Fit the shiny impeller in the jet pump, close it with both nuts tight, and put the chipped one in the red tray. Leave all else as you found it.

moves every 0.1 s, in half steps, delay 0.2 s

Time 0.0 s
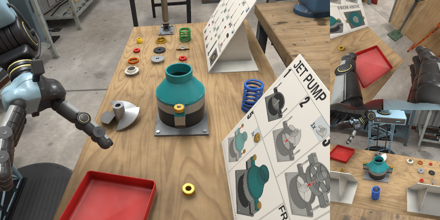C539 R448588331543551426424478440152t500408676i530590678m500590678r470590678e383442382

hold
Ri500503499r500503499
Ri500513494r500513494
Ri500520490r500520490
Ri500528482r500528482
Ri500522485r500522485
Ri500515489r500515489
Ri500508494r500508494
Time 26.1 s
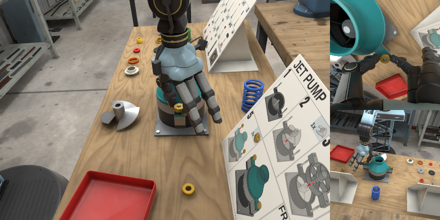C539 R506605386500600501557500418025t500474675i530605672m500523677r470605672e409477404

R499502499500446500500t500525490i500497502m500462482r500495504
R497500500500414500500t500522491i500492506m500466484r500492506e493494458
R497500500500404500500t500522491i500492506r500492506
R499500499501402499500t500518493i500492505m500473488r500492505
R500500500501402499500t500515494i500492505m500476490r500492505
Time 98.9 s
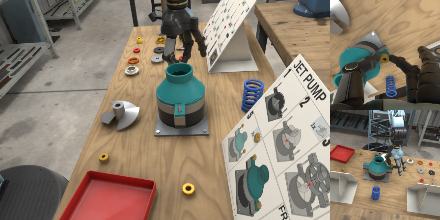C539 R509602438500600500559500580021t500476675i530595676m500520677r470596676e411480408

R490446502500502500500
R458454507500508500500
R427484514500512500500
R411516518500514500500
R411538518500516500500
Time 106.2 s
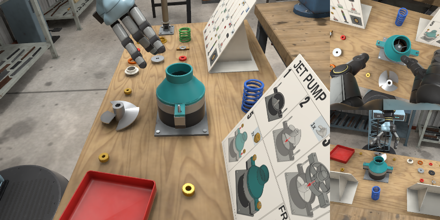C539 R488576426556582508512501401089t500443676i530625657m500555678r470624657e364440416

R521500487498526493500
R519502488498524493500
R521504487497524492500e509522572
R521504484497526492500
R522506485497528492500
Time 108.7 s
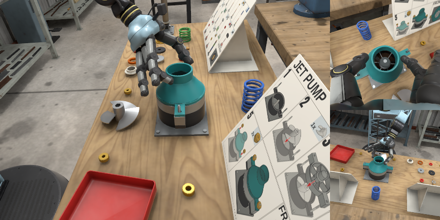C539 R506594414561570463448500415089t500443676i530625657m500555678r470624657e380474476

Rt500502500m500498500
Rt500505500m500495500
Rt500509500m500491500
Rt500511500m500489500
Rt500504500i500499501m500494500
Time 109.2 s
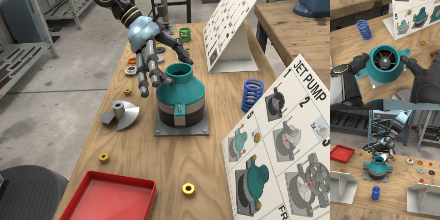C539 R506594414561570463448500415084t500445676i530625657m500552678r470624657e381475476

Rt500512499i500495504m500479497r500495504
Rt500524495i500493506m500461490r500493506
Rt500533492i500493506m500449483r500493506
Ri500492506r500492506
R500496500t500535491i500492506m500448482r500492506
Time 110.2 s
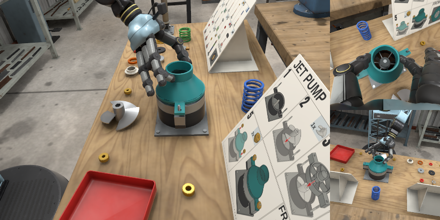C539 R506592413561570463448500415070t500453676i530608670m500546678r470608670e380474476

R500456500
R500458500t500529493i500496502m500455486r500494503
R500472500i500495502r500495502
R499488501
hold
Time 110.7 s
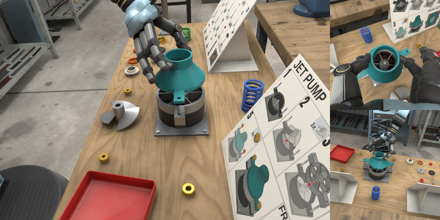C539 R506582414561570463448500415070t500453676i530599674m500546678r470598675e376469475

hold
hold
hold
R470488502500490500500
R441480505500478500500
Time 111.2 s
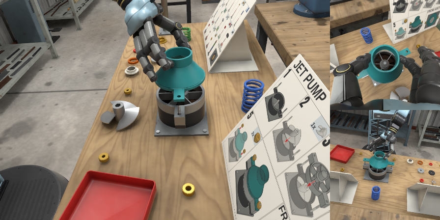C539 R506582414561570463448500415070t500453676i530595676m500546678r470595676e375469475

R425478498500474500500t500531492m500452484r500499500
R425486492500472500500t500533492m500449483
R428494489500472500500m500448482e459428401
R423500471500470500500e466440396
R422510463501468501500e476450395
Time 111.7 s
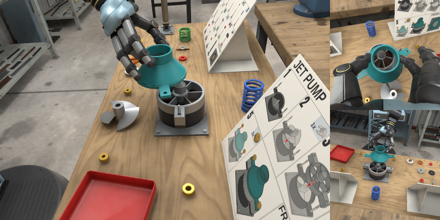C539 R491579414568569475466500406070t500453676i530595676m500546678r470594676e365453459

R435520455501470501500t500535490m500448481e491466404
R450524451501472501500m500447481e509482423
R462530447501472501500e524498443
R470534441501472501500e541514462
R477540434501472501500e561526473
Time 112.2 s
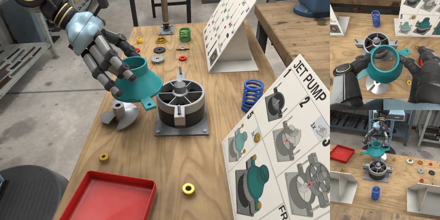C539 R474583403572569494493499400070t500453676i530595676m500546678r470594676e361442437

R489544432501472501500e577536465
R501546429501472501500e583542452
R511544428501470501500e586550444
R525548427501468501500e594562438
R537552425500466500500e598574433
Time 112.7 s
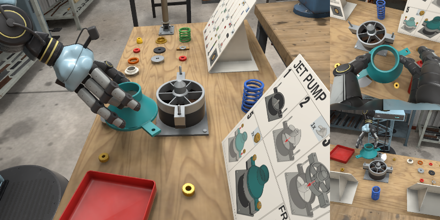C539 R471594387571569514520500402070t500453676i530595676m500546678r470594676e378449427

R551550425500464500500e596582431
R560546430500464500500
R562544443500468500500
R555542459501474499500
R533538476500486497500
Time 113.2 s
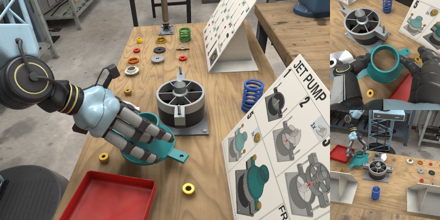C539 R483608369562570536551500414070t500453676i530595676m500546678r470594676e402469410

R511534491499496499500
R500524500
R500514500
hold
hold
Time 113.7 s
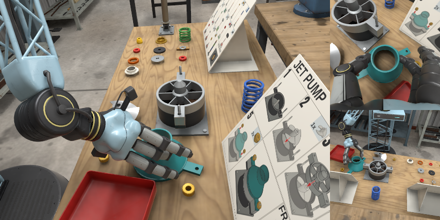C539 R489617365558570542559500419070t500453676i530595676m500546678r470594676e412481402

hold
R500502500t500525495m500461490
Rt500508499m500488499
Rt500499500m500500501
Rm500501500
hold
R500502500t500499500m500500499
Rt500483500i500530481m500498499r500530481
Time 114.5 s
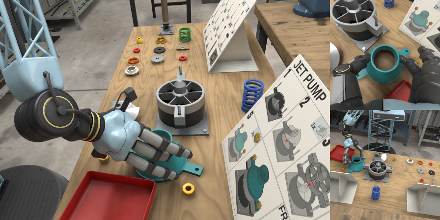C539 R489617365559570542558500419074t500450676i530595676m500548679r470594676e412482402

Rt500488500i500527483m500492499r500528483
Rt500495500i500515490m500484498r500517491
Rt500508500m500476496r500495503
Rt500512500i500495504m500477496r500492506
Rt500502499i500509493m500521501r500505495
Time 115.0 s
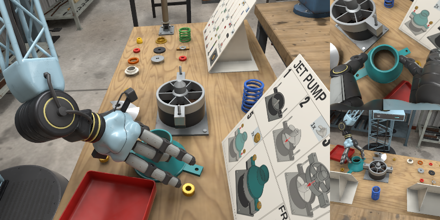C539 R489617365558570542558500419081t500440676i530618663m500544677r470620661e413482402

Rm500526501r500511491
Ri500508493m500528500
Ri500505495m500510500
Rt500501500i500504496m500498500r500505496
R499492499m500496500r500508493
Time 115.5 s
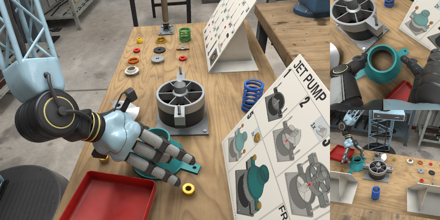C539 R489617365558570542558500419093t500442675i530620661m500559678r470616664e413482402

R493464496m500494500
R490438496500504500500m500493500
R498440517500516500500t500498500m500490500e464452535
R510460542500526500500m500489500
R517474555500534500500m500488500
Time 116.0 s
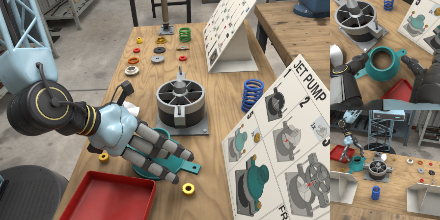C539 R488610364559570541557500418090t500442675i530624657m500556678r470622660e409477403

R517476555500536500500m500488500
R517476555500538500500m500488500
R517478557499538501500t500512500i500498502m500488498r500501499
R517480557499536501500t500503500i500501500m500500501r500503498e460474575
R517480557499536499500t500505500m500500501
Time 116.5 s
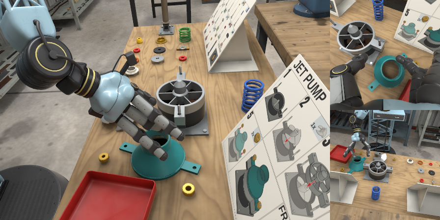C539 R492602376569569522531501405075t500440675i530624657m500539678r470622659e399465419

R519480559499538499500t500504500m500501501
R519480559497538500500t500508500
R520482557499538501500t500511500e467500587
R522482559499536501500t500512500
R520482560499536499500m500498499
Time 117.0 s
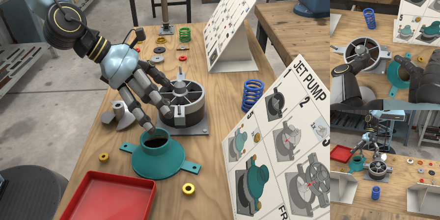C539 R497597391572569498497500400063t500449676i530623658m500535678r470624657e388460437

R522484559499538499500t500513498i500499500m500478494r500496504
R523488560497538500500t500501500i500502498m500499500r500501500
R522492559497536500500t500502500m500504501
R517506549499530499500t500500501r500501499
R514516538499524499500i500505496r500501499
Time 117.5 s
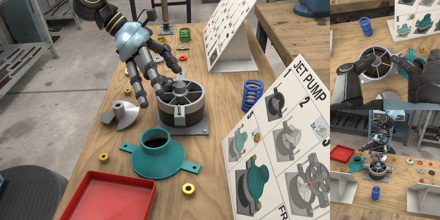C539 R502592406567570475464501407037t500463675i530620661m500523675r470624658e381464460

R511516521497514500500
R505508510
R501500501499502499500i500501499
hold
R500500500500500500500
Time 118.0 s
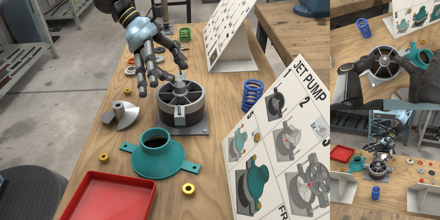C539 R504595414561570463448500415048t500463676i530625657m500534678r470623658e380473475

hold
R501508499
R507536498
R510560495
R508560494
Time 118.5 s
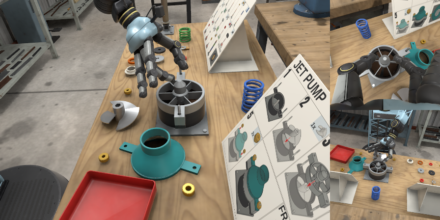C539 R505595414561570462448500415048t500463676i530625657m500534678r470623658e380474475

R501540499
R499518501
hold
R500500500
Rt500502500m500498500
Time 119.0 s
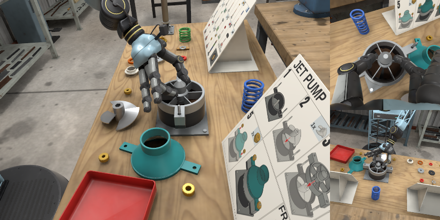C539 R506607414561569462448500415048t500463676i530625657m500534678r470623658e386483479

Rt500505500m500495500
Rt500509500m500492500
Rt500511500m500490500
Rt500504499i500499501m500494499r500501499
Rt500512496i500495504m500480493r500498502
Rt500522491i500493506m500464483r500495504
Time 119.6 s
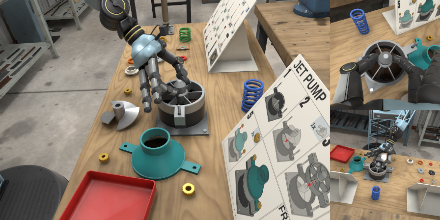C539 R506607413561570462448500415035t500470676i530625657m500528678r470623658e386483479

Rt500529487i500493506m500455476r500492507
Ri500492506r500491507
R500494503t500530487i500492506m500454476r500493505
R499488501i500492506r500495504
R500478500i500492505r500495504
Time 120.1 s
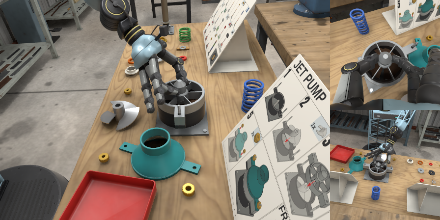C539 R506607413561570462448500415029t500474674i530617663m500526677r470615666e387483479

R500468500i500492505r500495503
R499458501i500493504r500498501
R499450501i500493504
R499446501
R499446501i500495503r500505497
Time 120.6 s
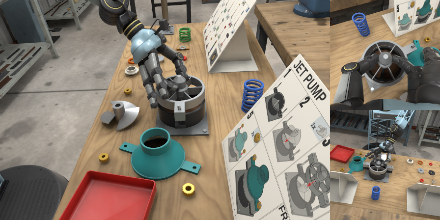C539 R506602413561570462448500415028t500474674i530605671m500526677r470604673e384479477

R499446501
R499452501e480474489
R500470500e487486496
R499488499
R499496499
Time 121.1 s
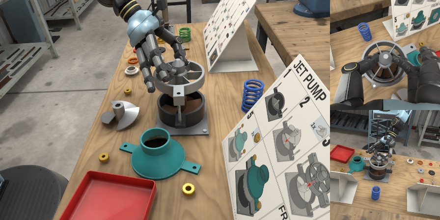C539 R506589414561570462448500415028t500474674i530599675m500526677r470607671e379470473

hold
hold
R496494502500498500500
R472478509500492500500
R447460521500486500500
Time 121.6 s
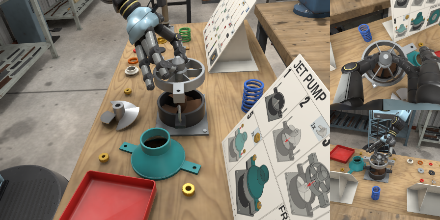C539 R506588414561570462448500415028t500474674i530599675m500526677r470608671e378470473

R431456545500482500500
R430466566500478500500
R437482584500476500500
R446494589500478500500
R456510593500478500500
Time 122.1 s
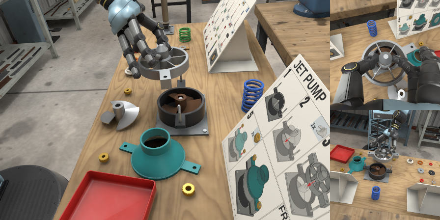C539 R493581423566570471460500408028t500474674i530599675m500526677r470608670e364459471

R465524596500478500500
R475536594500476500500
R481548590500476500500e501522531
R491562582501478501500e517532532
R498572575501478501500
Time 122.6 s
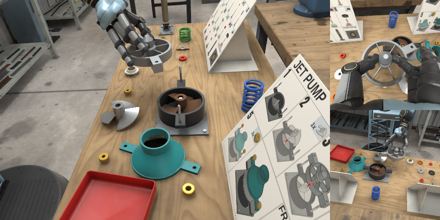C539 R482585448571569486480500402028t500474674i530599675m500526677r470608670e353457477

R508580562500476500500
R513584551500476500500
R518586539501478501500e564558519
R519580526501482501500e561560517
R512564511501488499500e544550514
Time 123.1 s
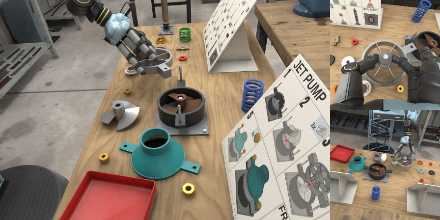C539 R483606467572569500501499400028t500474674i530599675m500526677r470608670e362469486

R503542500501496499500e527538512
R499522499
R499512499
hold
hold
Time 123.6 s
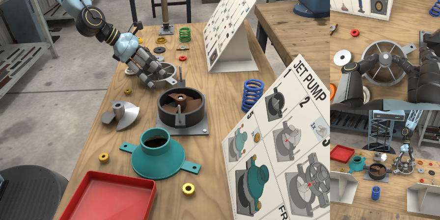C539 R486622471572569507510500400028t500474674i530598675m500526677r470608670e371481491

hold
R500502497t500522491m500463483
Rt500508498m500487496
Rt500499500m500500501
Rm500501500
hold
Rt500500499m500501500
Rt500498500m500502500
Rt500493500i500509495m500507500r500506496
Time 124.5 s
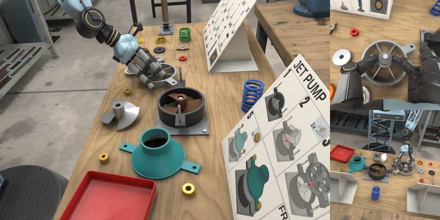C539 R485622471572569507510500400033t500471675i530598675m500528678r470608670e372482491

Rt500492501i500515491r500507495
Rt500493501i500519487
Rt500496501i500516488m500502500r500511492
Rr500509492
Ri500508494r500509492
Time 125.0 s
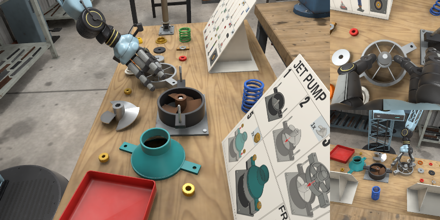C539 R486623471572569507510500400047t500464675i530614666m500534678r470614666e372482491

Rr500505496
Ri500503497r500508493
Rr500505496
Ri500501499r500503497
R500494500
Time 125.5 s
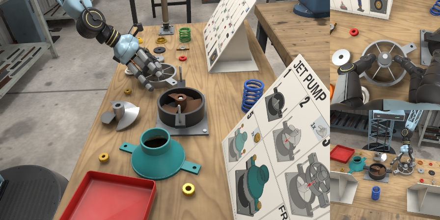C539 R486623471572569507510500400048t500463676i530623658m500535678r470623658e372482491

R493464499
R487434493500502500500
R499418469500512500500e465440467
R517426441500524500500e474454470
R530440421500530500500e491468472
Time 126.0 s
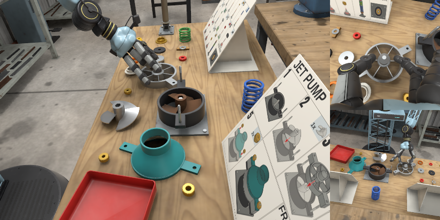C539 R484613470572569506508500400048t500463676i530625657m500535678r470625657e369476488

R534450408500532500500e504482476
R537460403499532501500e515492481
R537470403500532500500e522502485
R538478398500532500500e529510489
R538488398500532500500
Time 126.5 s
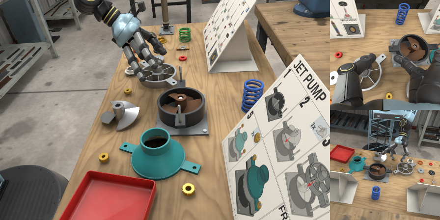C539 R492599447570570486481500402048t500463676i530625657m500535678r470625657e367467480

R538500398497530500500
R535514401497530500500
R529536423499526499500
R520550447500520500500
R511538474500512500500
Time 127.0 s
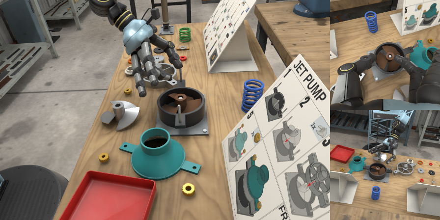C539 R502599420564570467454500411048t500463676i530625657m500535678r470625657e378473477

R504514490
hold
hold
R500502500
hold
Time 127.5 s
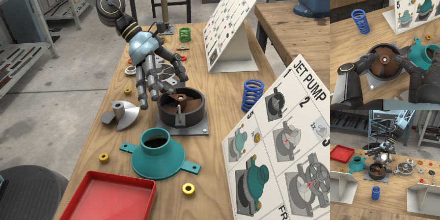C539 R504605414561570463448500415048t500463676i530625657m500535678r470625657e385480478

R500506500
R506532497
R508558494
R507560496
R501542499
